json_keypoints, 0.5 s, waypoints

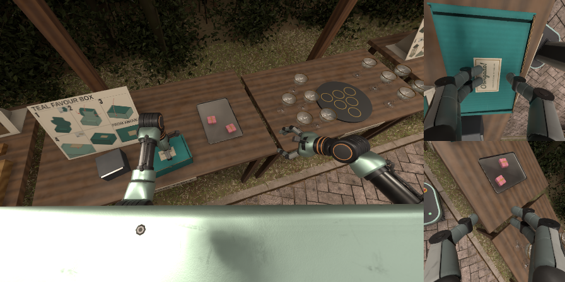R 433 -292 225, 50 42 -76, 87 -23 45, 57, tips 0 -38 145, 12 37 147, -12 36 147. L 443 205 95, -8 -4 -100, -91 -40 9, 40, tips 0 29 146, 12 -28 147, -12 -28 147. Base. Camera 118 -2 825, 47 0 -88, -1 -100 0
{"right": {"points": [372.9, -342.3, 316.1, 399.5, -283.0, 208.1, 466.3, -300.5, 242.4], "thumb": [0.0, -37.6, 145.5], "index": [11.5, 37.0, 146.9], "middle": [-11.5, 36.1, 147.1]}, "left": {"points": [452.4, 210.0, 214.6, 415.1, 192.9, 97.9, 470.1, 217.2, 92.3], "thumb": [0.0, 29.4, 145.6], "index": [11.5, -28.0, 146.8], "middle": [-11.5, -28.1, 146.7]}, "base": [0.0, 0.0, 0.000]}

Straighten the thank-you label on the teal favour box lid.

{"right": {"points": [371.9, -342.3, 316.5, 398.4, -283.0, 208.4, 465.4, -300.5, 243.0], "thumb": [0.0, -37.9, 145.5], "index": [11.5, 37.3, 146.9], "middle": [-11.5, 36.4, 147.2]}, "left": {"points": [442.6, 229.5, 208.9, 404.8, 212.2, 92.3, 460.3, 236.7, 86.5], "thumb": [0.0, 28.8, 145.6], "index": [11.5, -27.9, 146.3], "middle": [-11.5, -28.3, 147.0]}, "base": [0.0, 0.1, 0.000]}
